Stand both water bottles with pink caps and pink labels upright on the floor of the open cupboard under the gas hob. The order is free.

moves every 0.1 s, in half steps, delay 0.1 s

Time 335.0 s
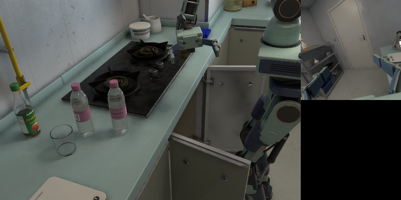C533 R528600473502507400400509499138e558513538

hold
R500502500
R497506497503500500500
R490514493507502498500e500500503
R484522488511504497500e502500507
R478532485514508497500e503500508
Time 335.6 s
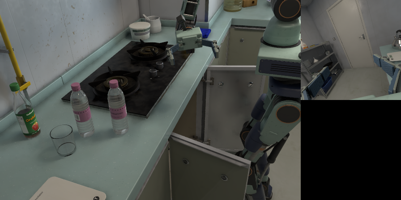C533 R526603471500512401401511501138e558513538

R471538484518510495500e503500508
R462544482522512493500e503500511
R455548483524514495500e505500513
R451550485525518493500e505498513
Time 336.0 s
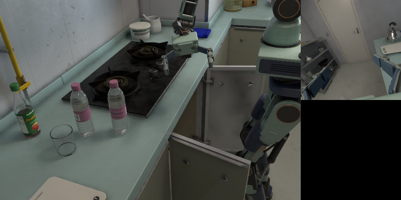C533 R519612468494525403401514510138e558514541

R446548488529520492500e506496514
R442544492531524490500e509494517
R438540500529528492500e511496515
R436536504529530492500e511496515
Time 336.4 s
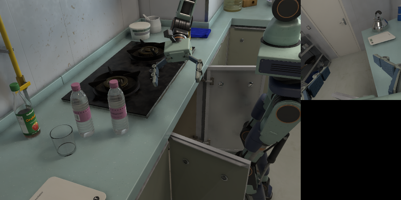C533 R507622466481545413406516529138e559514544

R435528511529532492500e511496518
R438520519528534490500e511494518
R442512525528536490500e512494517
R447504530525538491500e512496517
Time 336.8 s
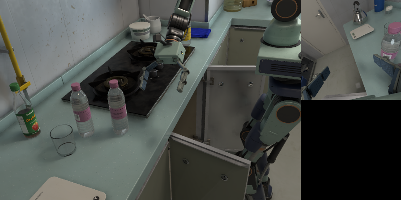C533 R491628469464565433419514557138e561514548

R455496534522536493500e512496517
R459488538521536492500e511496518
R466484540520534494500e511496515
R475482539517530494500e509496511
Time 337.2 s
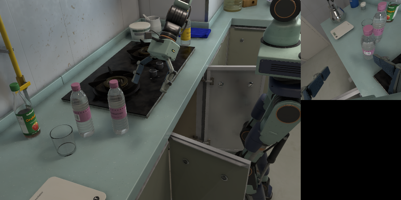C533 R483626476454575453436509576138e563513552

R479480538514528497500e510496510
R487482532511524497500e507498510
R490482529510522495500e506498508
R494484521508516497500e504498504
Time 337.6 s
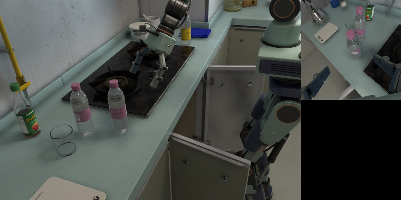C533 R479622484449581471453503588138e565513554

R496490516506510500500e503500503
R498494509503506500500e503500503
R500498503
hold
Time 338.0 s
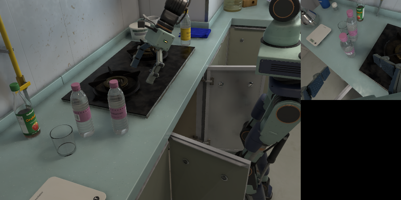C533 R479620487448582477460500592138e565512555

R500500500500500500500
hold
R499502499500500500467
R486514492
R468530481499498501500
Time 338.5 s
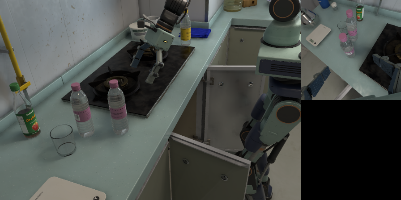C533 R477622486448582477460500592122e564514554

R454542474
R445550471500498503500
R444552470499496504500
R444552470
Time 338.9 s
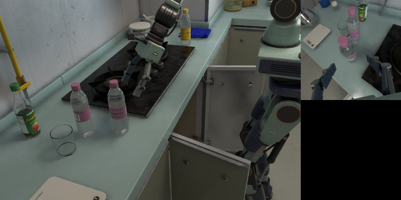C533 R466631480447581476458500591105e552525550

R448548471499498504500
R455542475499498504500
R465532482
R474520487499498501500
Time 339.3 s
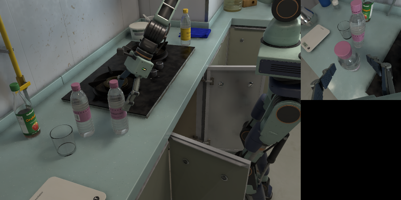C533 R456641475447580474457500590105e544536545

R487510493
hold
R499498501
hold
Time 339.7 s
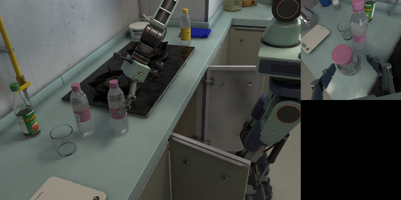C533 R455642474446580474456500590105e542538545

R500500500499500501460
R500500500500500500460e500502506
R500500500500500500460e499504504
Re500502503
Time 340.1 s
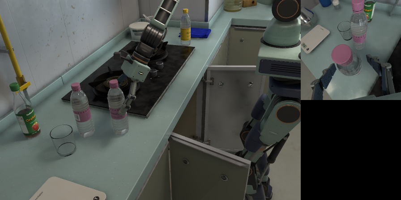C533 R455642474446580473456500590105e542538545

R500500500
hold
R500500500500500500460
R500500500500500500460
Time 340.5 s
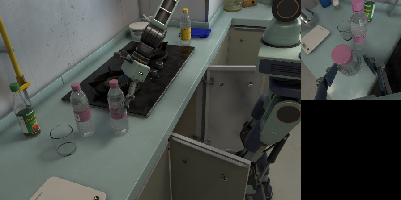C533 R455642474446580473456500590076e542538546

hold
hold
hold
hold
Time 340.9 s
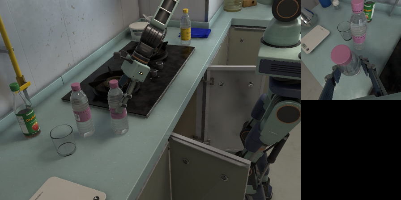C533 R454642474446580473456500590056e542538546

R500498500
R503478506
R509454514500500500493
R518432536500504503500
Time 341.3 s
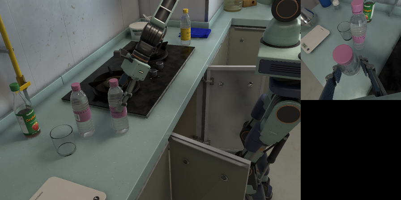C533 R455638475446580474456500590055e545535547

R533426558500506503500
R543434575499508501500
R546446583499510501500e567440543
R549458589499514501500e568444538
